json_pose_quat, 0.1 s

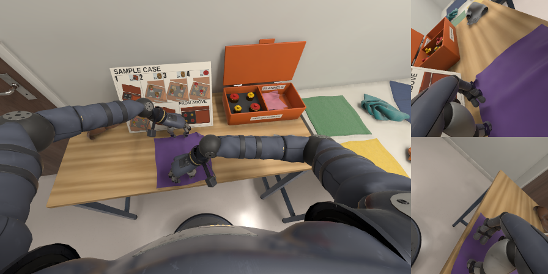R 330 45 896, 0 0 -100, -6 100 0, 35, tips 15 22 124, 24 71 125, 6 71 125, -10 40 66, -21 39 60. L 542 55 885, 1 0 -100, -5 100 0, 33, tips 15 -23 125, 23 -71 126, 7 -71 125, -10 -40 66, -22 -39 60. Base. Head -8 58. Camera 119 -9 1525, 52 -7 -85, -14 -99 0
{"right": {"position": [0.330, 0.045, 0.896], "rotation": [0.000, 0.028, -1.000, 0.002], "gripper": 0.035, "thumb": [0.015, 0.022, 0.124], "index": [0.024, 0.071, 0.125], "middle": [0.006, 0.071, 0.125], "ring": [-0.010, 0.040, 0.066], "little": [-0.021, 0.039, 0.060]}, "left": {"position": [0.542, 0.055, 0.885], "rotation": [0.004, -0.025, 1.000, 0.002], "gripper": 0.033, "thumb": [0.015, -0.023, 0.125], "index": [0.023, -0.071, 0.126], "middle": [0.007, -0.071, 0.125], "ring": [-0.010, -0.040, 0.066], "little": [-0.022, -0.039, 0.060]}, "base": [0.000, 0.000, 0.000], "head": [-0.139, 1.013]}

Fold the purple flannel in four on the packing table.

{"right": {"position": [0.333, 0.048, 0.885], "rotation": [0.000, 0.027, -1.000, 0.001], "index": [0.024, 0.072, 0.125]}, "left": {"position": [0.541, 0.059, 0.881], "rotation": [0.003, -0.028, 1.000, 0.002], "gripper": 0.035, "index": [0.023, -0.072, 0.126], "middle": [0.006, -0.072, 0.125], "little": [-0.021, -0.038, 0.060]}}
